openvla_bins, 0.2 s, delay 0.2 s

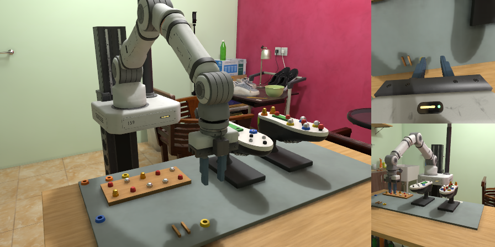R 67 133 697, 2 95 31, 91 -14 38, 34. Base. Camera 445, -2 -95 -30

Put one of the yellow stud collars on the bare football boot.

124 145 121 129 129 128 79 128 128 128
